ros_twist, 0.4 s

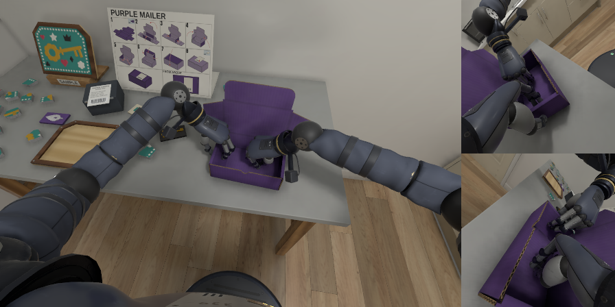R 509 -1 16, 17 -1 -98, 7 100 0, 0, tips 11 39 121, 23 42 123, 6 51 125, -10 42 60, -21 40 54. L 505 133 49, 0 1 -100, 4 100 1, 26, tips 16 -30 124, 24 -70 125, 7 -71 124, -10 -40 63, -21 -40 57. Base. Camera 119 13 602, 58 11 -81, 19 -98 0

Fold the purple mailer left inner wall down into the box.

right_twist: {linear: {x: 0.000, y: 0.000, z: 0.000}, angular: {x: 0.00, y: 0.00, z: 0.00}}
right_gripper: {position: 0.000}
right_thumb: {thumb_x: 0.000, thumb_y: 0.000, thumb_z: 0.000}
right_index: {index_x: 0.000, index_y: 0.000, index_z: 0.000}
right_middle: {middle_x: 0.000, middle_y: 0.000, middle_z: 0.000}
right_ring: {ring_x: 0.000, ring_y: 0.000, ring_z: 0.000}
right_little: {little_x: 0.000, little_y: 0.000, little_z: 0.000}
left_twist: {linear: {x: -0.002, y: 0.005, z: -0.038}, angular: {x: -0.11, y: 0.01, z: 0.00}}
left_gripper: {position: 0.018}
left_thumb: {thumb_x: 0.001, thumb_y: -0.011, thumb_z: -0.001}
left_index: {index_x: 0.000, index_y: 0.006, index_z: -0.002}
left_middle: {middle_x: -0.001, middle_y: 0.009, middle_z: 0.000}
left_ring: {ring_x: 0.000, ring_y: 0.000, ring_z: 0.000}
left_little: {little_x: 0.000, little_y: 0.000, little_z: 0.000}
cmd_vel: {linear: {x: 0.000, y: 0.000}, angular: {z: 0.000}}
